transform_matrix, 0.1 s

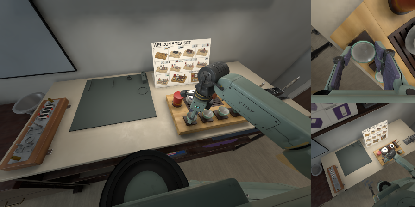R 479 -250 85, 0 1 -100, 77 -64 0, 51. Base. Head -11 50. Camera 231 -15 528, 63 -12 -77, -19 -98 0
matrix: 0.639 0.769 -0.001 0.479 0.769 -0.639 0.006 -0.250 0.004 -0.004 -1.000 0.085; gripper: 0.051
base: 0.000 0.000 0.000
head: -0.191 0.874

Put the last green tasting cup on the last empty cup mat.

matrix: 0.638 0.770 -0.002 0.479 0.770 -0.638 0.007 -0.250 0.004 -0.006 -1.000 0.084; gripper: 0.061
